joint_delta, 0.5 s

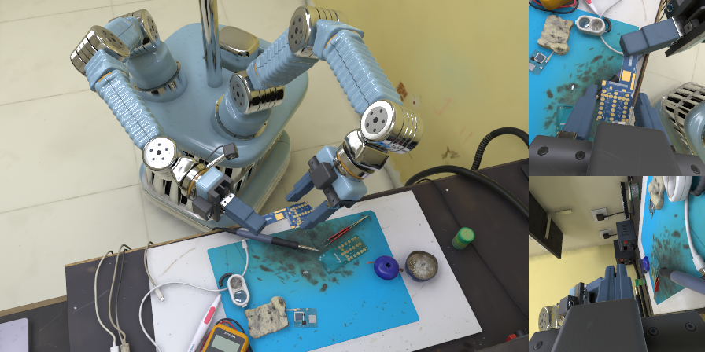R joints -37 62 30 58 70 17 -19, 485 450 853, 14 99 -2, 2 -2 -100, 2. L joints 58 5 19 63 18 92 -78, 425 508 869, 46 -37 -81, -61 -79 1, 49. Torso joints 229. Camera 816 635 1625, -47 -25 -85, -50 87 2

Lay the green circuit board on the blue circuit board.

R500500500500500500500498 L508528488428496530516500
